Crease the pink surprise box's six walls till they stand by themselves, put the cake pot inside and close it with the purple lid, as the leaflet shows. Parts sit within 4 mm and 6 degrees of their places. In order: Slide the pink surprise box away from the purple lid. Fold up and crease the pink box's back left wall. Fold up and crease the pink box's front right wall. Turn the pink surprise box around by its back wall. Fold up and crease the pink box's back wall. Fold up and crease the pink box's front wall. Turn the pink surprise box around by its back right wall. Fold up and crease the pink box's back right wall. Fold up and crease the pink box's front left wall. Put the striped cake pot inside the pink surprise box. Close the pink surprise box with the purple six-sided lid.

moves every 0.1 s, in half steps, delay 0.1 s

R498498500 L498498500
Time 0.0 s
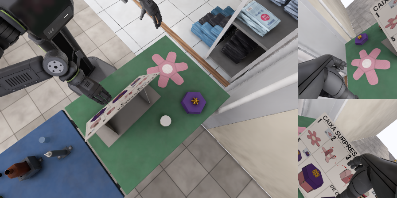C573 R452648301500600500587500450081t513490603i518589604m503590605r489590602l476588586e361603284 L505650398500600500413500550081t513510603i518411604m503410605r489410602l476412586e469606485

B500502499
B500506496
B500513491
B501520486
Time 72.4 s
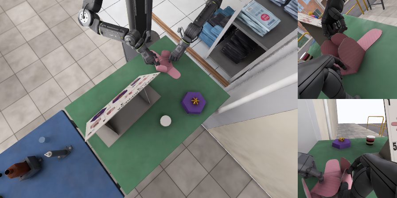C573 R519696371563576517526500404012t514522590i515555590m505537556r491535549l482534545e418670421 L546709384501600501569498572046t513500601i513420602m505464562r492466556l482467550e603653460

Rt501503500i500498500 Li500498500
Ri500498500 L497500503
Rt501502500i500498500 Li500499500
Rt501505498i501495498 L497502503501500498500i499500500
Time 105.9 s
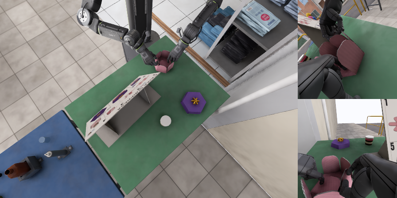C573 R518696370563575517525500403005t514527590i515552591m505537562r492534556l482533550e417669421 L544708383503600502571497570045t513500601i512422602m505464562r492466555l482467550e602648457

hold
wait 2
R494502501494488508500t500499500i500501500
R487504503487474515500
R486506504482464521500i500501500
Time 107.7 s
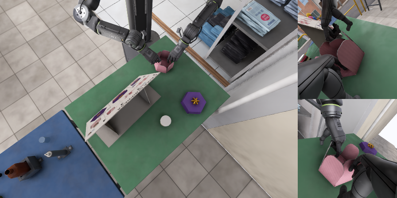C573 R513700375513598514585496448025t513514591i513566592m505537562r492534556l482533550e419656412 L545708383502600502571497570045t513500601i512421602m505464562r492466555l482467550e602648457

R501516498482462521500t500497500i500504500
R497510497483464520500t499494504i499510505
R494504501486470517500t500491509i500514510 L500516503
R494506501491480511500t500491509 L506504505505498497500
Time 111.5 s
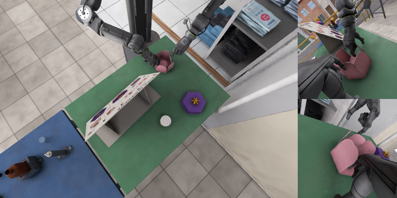C573 R510709374497600501597503475045t513500601i512579602m505537562r492534556l482533550e423656410 L549693385494600501570504571044t513500601i513422602m505464562r492466555l482467550e608642461

L477494494
hold
L500500500
hold
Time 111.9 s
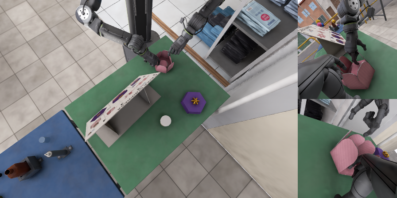C573 R510709374498600501597503475045t513500601i513578602m505537562r492534556l482533550e423656410 L542689383491600501570505572045t513500601i512421602m505464562r492466555l482467550e606642458

R497512500
R494502501
R488488498
R484480497i499501501
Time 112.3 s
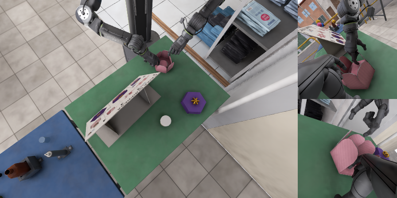C573 R510709374497600501597503475045t513500601i513579602m505537562r492534556l482533550e423656410 L542689383491600501570506571045t513500601i512421602m505464562r492466555l482467550e606642458

R483472496
R487456500501500496500i499499500
R496442502503500487500
R505430504505500481500
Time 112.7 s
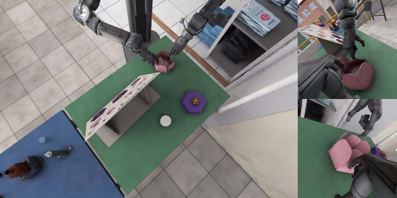C573 R508703373497600502597503475045t513500601i512579603m505537562r492534556l482533550e420654410 L542689382491600501570505571045t513500601i512421602m505464562r492466555l482467550e606642458

R512428505505500478500i501500499
R519436505504500485500
R525450508502500491500
R522470508
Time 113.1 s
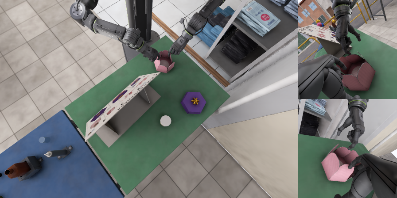C573 R510692374508600505597494475045t513500601i513579602m505537562r492534556l482533550e418651410 L542689382491600501570505572045t513500601i512421602m505464562r492466555l482467550e606642458

hold
hold
R500498503
hold
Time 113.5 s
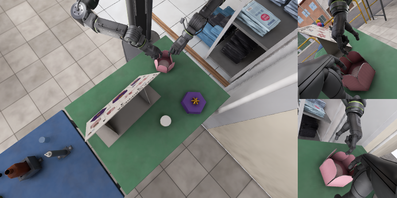C573 R512689374508600505597493475045t513500601i513579602m505537562r492534556l482533550e419650409 L542689382491600501570505571045t513500601i512421602m505464562r492466555l482467550e606642458

hold
hold
R493514502500502500500 L500514500499502502500
R486528501 L502526501497504503500
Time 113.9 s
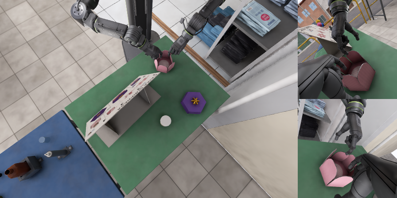C573 R512689374508600505597493475045t513500601i513579602m505537562r492534556l482533550e419650409 L542689382491600501570506571045t513500601i512421602m505464562r492466555l482467550e606642458

R482528500 L515526504
R483518499 L528514507
R488506498 L535504511
R494500501 L534500513
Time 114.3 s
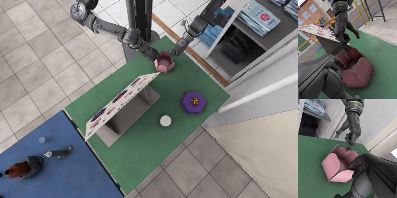C573 R510693374508600505596493474045t513500601i513579602m505537562r492534556l482533550e418652410 L545693383490599500571507570045t513500601i512421602m505464562r492466555l482467550e606644460

R499496502 L522496508
R500488503 L512490505
R502470501498502509500e507476488 L500470500502500491500
R500448503496502515500 L502452501503500487500t500502502i500498503
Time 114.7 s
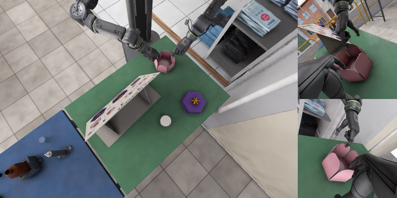C573 R509692374508600505596493474045t513500601i513579602m505537562r492534556l482533550e417652410 L549693384490599500571507570045t513500601i512421602m505464562r492466555l482467550e608644463

R485420506496504515500 L530442499503494487500t501506504i500496504
R462404508496506507500 L568446497502488491500t502506503i500496503
R431408510497508503500 L599460494499484494500t500503501i501497500e525472529
R408426514499510502500 L613476493500482497500t499501500i500498500e526480535
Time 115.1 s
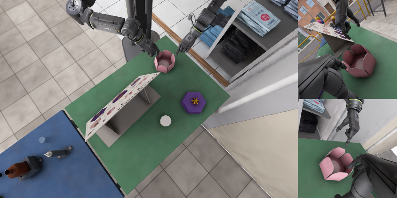C573 R507682374502600503596499472045t513500601i513579602m505537562r492534556l482533550e416645408 L554685383496600501569501572053t514505605i512416605m505464562r492466555l482467550e610639463

R388454516499510502500 L619488492498482499500e523486535
R378476515499510502500 L620496491498482499500
R383492515499510502500 L620498491500482497500
R396498515499510502500 L619500492500482497500
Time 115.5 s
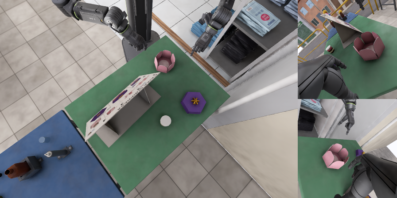C573 R487671376501600501594499466045t513500601i513579602m505537562r492534556l482533550e401639415 L576682381497600500560501580055t513507604i512415605m505464562r492466555l482467550e614636469

R414500512499510502500 L620502493500482497500
R431500510500510503500 L617504494498482499500
R458500507 L607508493500482497500
R481500505 L594512493500482497500
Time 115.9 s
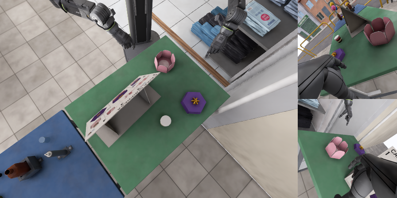C573 R474671378500600500592500460045t513500601i513579602m505537562r492534556l482533550e389636425 L594682380498600500552501585055t513506604i512414605m505464562r492466555l482467550e616636472

L576516493500482497500
R499500502500500500500 L561516496498484496500
L535510498497488497500
hold
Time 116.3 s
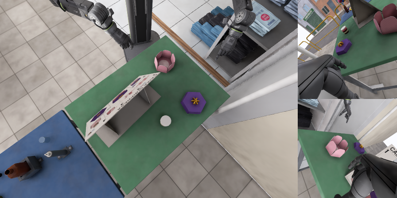C573 R472672378500600500591500459045t513500601i513579602m505537562r492534556l482533550e388635427 L609685379499600500543500590055t513506604i512414605m505464562r492466555l482467550e616637472

L503500503
hold
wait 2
Le499492494
L496496505
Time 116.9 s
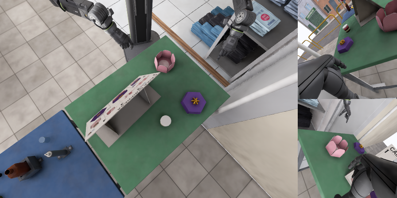C573 R471672378500600500591500459045t513500601i513579602m505537562r492534556l482533550e388635427 L611685378500600499541501591055t513506604i512414605m505464562r492466555l482467550e616637473

hold
hold
hold
hold
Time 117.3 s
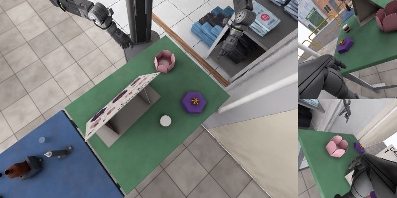C573 R471672378500600500591500459045t513500601i513579602m505537562r492534556l482533550e388635427 L611685379500600499541501591055t513506604i512414605m505464562r492466555l482467550e616636473

B501497500
B505490500
B510478500
B515466500
L491498495501500498500 B519456500
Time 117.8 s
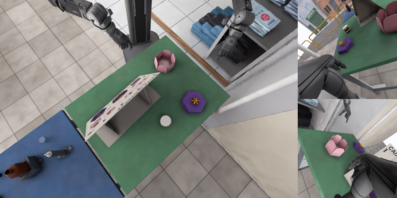C573 R469671376499600500591501459045t513500601i513579602m505537562r492534556l482533550e385635424 L609685377499600499541501591055t513506604i512414605m505464562r492466555l482467550e613636470

B523448500
B525442500
B527439500
B527438500
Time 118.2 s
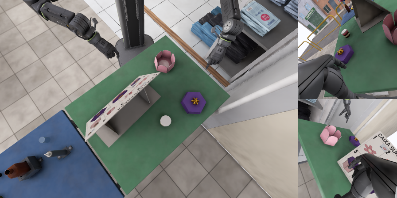C573 R451672361500600500591500459045t513500601i513579602m505537562r492534556l482533550e367635410 L591685362500600499541501591055t513506604i512414605m505464562r492466555l482467550e595636456

B527440500
B525444500
B522450500
B518458500
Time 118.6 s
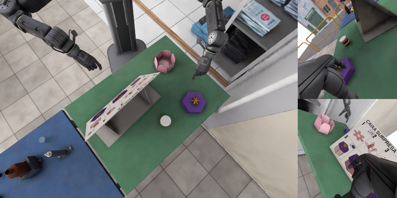C573 R430672344500600500591500459045t513500601i513579602m505537562r492534556l482533550e347635393 L570685344500600500541500591055t513506604i512414605m505464562r492466555l482467550e575636439

B513469500
B508481500
B504491500
B507493500
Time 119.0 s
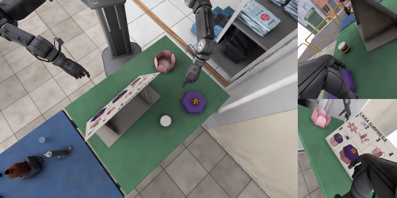C573 R418672334500600501591500459045t513500601i513579602m505537562r492534556l482533550e335635383 L558685335500600500541500591055t513506604i512414605m505464562r492466555l482467550e563636430

B514488500
B524478500
B533469500
B541462500
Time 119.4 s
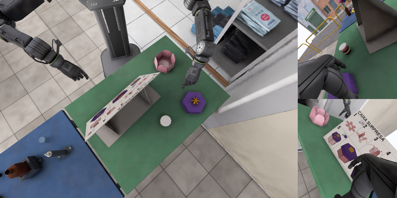C573 R416671330499600500591500459045t513500601i513579602m505537562r492534556l482533550e332635377 L556685330499600499541501591055t513506604i512414605m505464562r492466555l482467550e560636423

B546457500
B549455500
B549454500
B548456500
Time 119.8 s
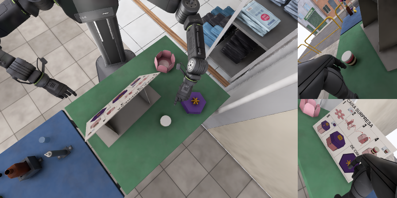C573 R404672306500600500591500459045t513500601i513579602m505537562r492534556l482533550e320635355 L544685307500600500541501591055t513506604i512414605m505464562r492466555l482467550e548636401

B544459500
B538465500
B530472500
B521480500
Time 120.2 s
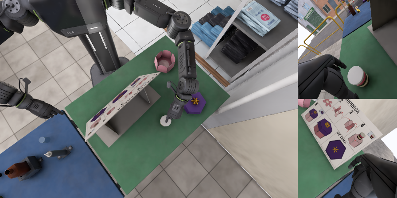C573 R393672286500600501591500459045t513500601i513579602m505537562r492534556l482533550e309635333 L533685286500600500541500591055t513506604i512414605m505464562r492466555l482467550e537636379

B511490500
hold
hold
hold
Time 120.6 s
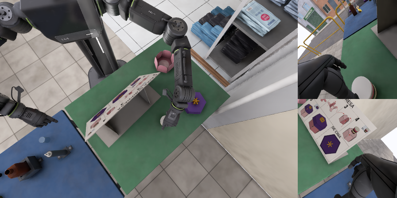C573 R389672277500600500591500459045t513500601i513579602m505537562r492534556l482533550e305635326 L528685277500600500541500591055t513506604i512414605m505464562r492466555l482467550e534636373

hold
hold
hold
hold
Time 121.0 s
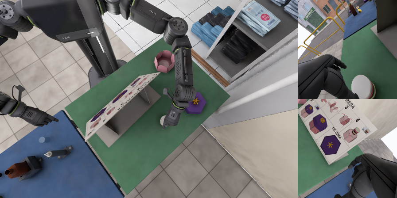C573 R389671278500600500591500459045t513500601i513579602m505537562r492534556l482533550e306635326 L529685278500600499541501591055t513506604i512414605m505464562r492466555l482467550e534636372

hold
hold
Lt500501500i501499500m500500505
Lt500502499i504498500m499494521
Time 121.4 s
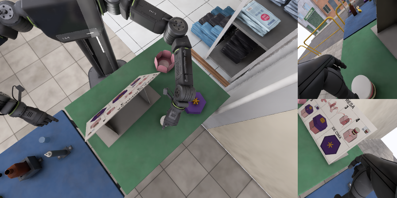C573 R389671278500600500591500459045t513500601i513579602m505537562r492534556l482533550e305635326 L529685278500600499541501591055t513506604i512414605m505464562r492466555l482467550e534636372

Lt500503499i506497500m499473538
Lt500503499i506498499m500452536
Li502498499m502458521
Li502498499m500470505
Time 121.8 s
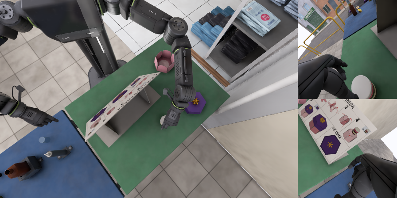C573 R389672277500600500591500459045t513500601i513579602m505537562r492534556l482533550e306635326 L529685278500600499541501591069t513509604i518413605m505441600r492466555l482467550e534636372

Li501497499m500487500
hold
hold
hold
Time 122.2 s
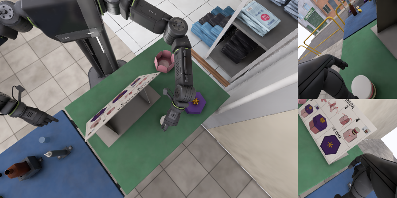C573 R389672277500600500591500459045t513500601i513579602m505537562r492534556l482533550e305635326 L529685278500600499541501591081t513510603i520413605m505411605r492466555l482467550e534636372

hold
L501520506t500497501i500502500m500502500
L501542508t500494502m500501500
L501560508t500489503i500503501m500504501r500500499l501500499
L502560507t500495501i501499500m500502500r500500501l501500500
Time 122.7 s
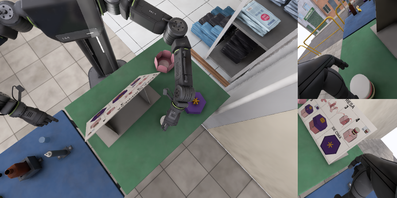C573 R389672277500600500591500459045t513500601i513579602m505537562r492534556l482533550e305635326 L529687278500600499541501591081t512509604i519415606m505411605r492466555l482467550e534637372

L501552506i501500499m500504500
L501540506t500501499m500503499r500500501
L500522503i500502499m500504500
L500510503t500497500i500499500m500502500r500500499
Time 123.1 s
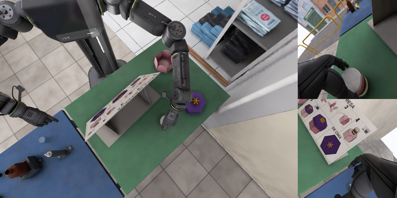C573 R389672277500600500591500459045t513500601i513579602m505537562r492534556l482533550e305635326 L529697279500600500541501591074t513502605i520417606m505415605r492466556l483467550e533642372

Lt500500499i500501500
Lt500499500i500503500m500502500
Lt500496500i500504500m500505500
L499498502t500495500i500504500
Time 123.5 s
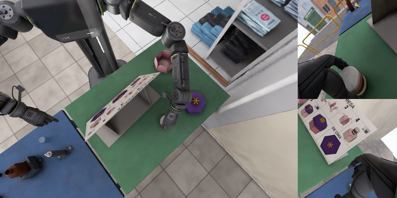C573 R389672277500600500591500459045t513500601i513579602m505537562r492534556l482533550e305635326 L529699279500600500541501591070t513502605i520420606m505419605r492466555l483467550e532642372

Li500504500m500505500
Lt500496500i500504500m500505500
Lt500496500i500504500m500505500
Lt500496500i500504500m500505500
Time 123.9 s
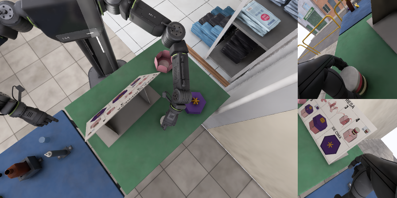C573 R389672277500600500591500459045t513500601i513579602m505537562r492534556l482533550e305635326 L529699279500600500541501591058t513496605i520425605m505425605r492466555l483467550e532642372

Lt500496500i500504500m500505500
Lt499500500i500504500m501500500
Lt500498500i499500500m500501500
Lt500493500i500502500m500503499l500500499
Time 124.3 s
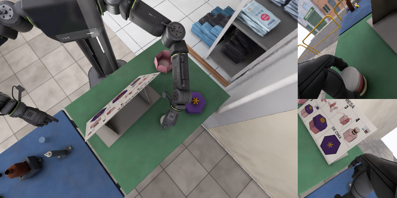C573 R389672277500600500591500459045t513500601i513579602m505537562r492534556l482533550e305635326 L529699279500600499541501591054t513495605i520428605m505428605r492466555l483467550e532642372

Lt501488499i499504500m500506499r500500497l500500498
Lt501487499i500505500
Lt501487499i499506500m500507499l500500498
Li500507500m500508499r500500498l500500498
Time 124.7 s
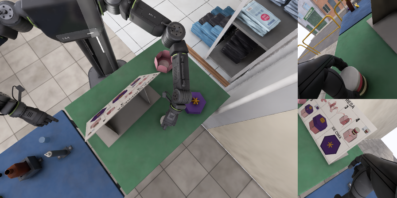C573 R389672277500600500591500459045t513500601i513579602m505537562r492534556l482533550e305635326 L529699279500600499541501591051t513492604i520428605m505428605r492466552l482467548e532642372

Lt500488499r500500498
Lr500500498l500500498
hold
L499494502m500507499r500500498l500499498
L499480502
L499458502
L499432502r499499499l500499498
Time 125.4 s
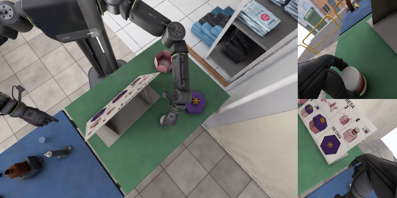C573 R389672277500600500591500459045t513500601i513579602m505537562r492534556l482533550e305635326 L529699279500600500541500591051t513492604i521428606m505429605r492467549l482466545e533642372

L502412507500502500500
L509398523500506500500e516458521
L521396546500510500500e522456539
L541420579500510500500t501487499i499506500r500499499e529466566
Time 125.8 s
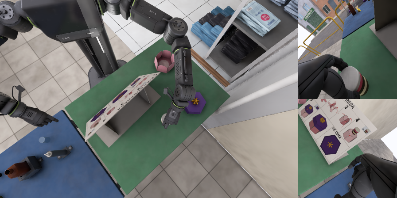C573 R389672277500600500591500459045t513500601i513579602m505537562r492534556l482533550e305635326 L530686280500600499542501591051t513492604i521428606m505429605r491466548l482465543e535637374

L555452603500512500500e529476587
L565480619502512501500
L567492626502512501500
L567498626502512501500
